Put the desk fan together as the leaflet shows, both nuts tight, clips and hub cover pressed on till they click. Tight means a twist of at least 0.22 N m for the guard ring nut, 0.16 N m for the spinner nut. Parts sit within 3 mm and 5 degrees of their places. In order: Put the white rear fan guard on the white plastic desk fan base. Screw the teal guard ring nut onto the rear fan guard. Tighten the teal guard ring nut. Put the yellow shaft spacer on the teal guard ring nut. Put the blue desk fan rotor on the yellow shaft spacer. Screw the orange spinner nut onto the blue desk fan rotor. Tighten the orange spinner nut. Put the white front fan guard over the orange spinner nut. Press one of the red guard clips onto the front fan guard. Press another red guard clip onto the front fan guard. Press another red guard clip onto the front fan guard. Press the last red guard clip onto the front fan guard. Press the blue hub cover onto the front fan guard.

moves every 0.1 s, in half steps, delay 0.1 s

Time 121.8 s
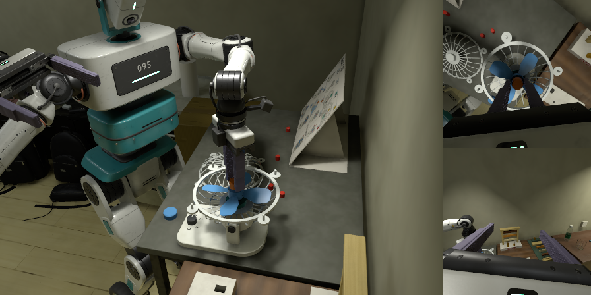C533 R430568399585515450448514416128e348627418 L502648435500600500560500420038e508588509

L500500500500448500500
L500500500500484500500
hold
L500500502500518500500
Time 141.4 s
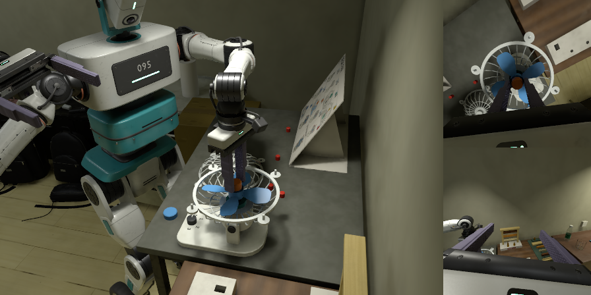C533 R430568399585515450448514416128e348627418 L502649435500600500468500405038e509590509

L500500500500386500500
L500500500500386502500
L500500500500386502500
L500500500500386500500
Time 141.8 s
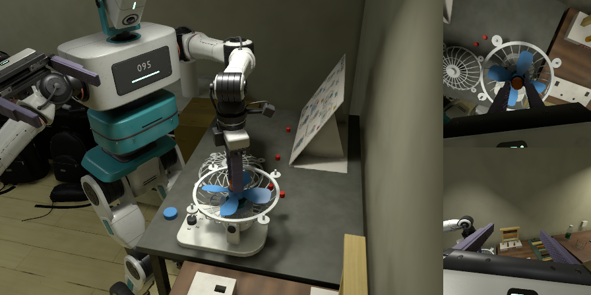C533 R430568399585515450448514416128e348627418 L502649435500600500551500414038e509590509

L500500500500404500461
L500498500500448500500
hold
hold
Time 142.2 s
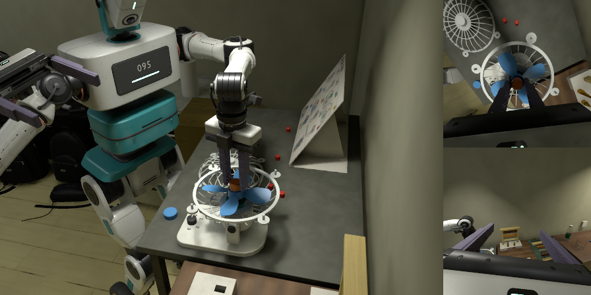C533 R430568399585515450448514416128e348627418 L502649435500600500583500444031e509590509

hold
hold
L500502500500518500500
L500502500500562500500
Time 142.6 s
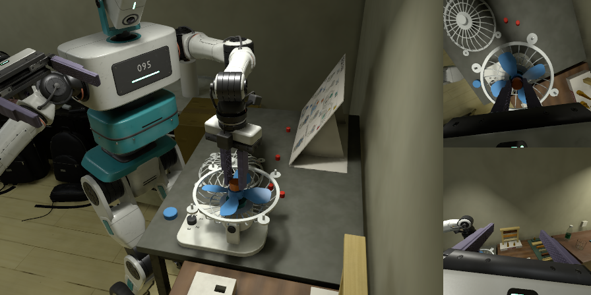C533 R430568399585515450448514416128e348627418 L502649435500600500582500443031e509590509

L500502500500598500500
L498502500500610500500
L498502500500614500500
L498502500500614500500
